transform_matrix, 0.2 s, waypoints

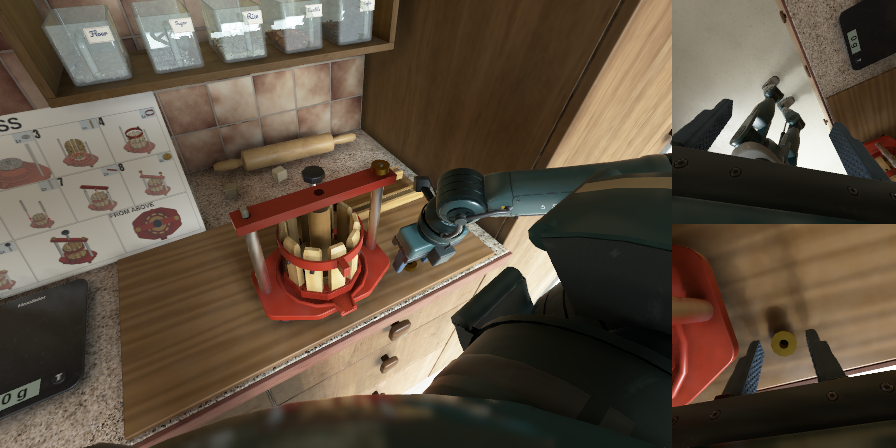R 304 -397 938, 26 -5 -96, -23 -97 -1, 49. L 282 281 1245, 0 0 -100, 65 -76 0, 110. Base. Head -38 45. Camera 94 -50 1410, 56 -44 -70, -61 -79 0
right matrix: 0.937 -0.229 0.263 0.304 -0.223 -0.973 -0.055 -0.397 0.268 -0.007 -0.963 0.938; gripper: 0.049
left matrix: 0.762 0.647 -0.001 0.282 0.647 -0.762 0.002 0.281 0.001 -0.002 -1.000 1.245; gripper: 0.110
base: 0.000 0.000 0.000
head: -0.661 0.778

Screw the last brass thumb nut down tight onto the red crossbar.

right matrix: 0.937 -0.229 0.263 0.303 -0.222 -0.973 -0.055 -0.397 0.268 -0.007 -0.963 0.932
left matrix: 0.762 0.647 -0.001 0.282 0.647 -0.762 0.002 0.281 0.000 -0.002 -1.000 1.244
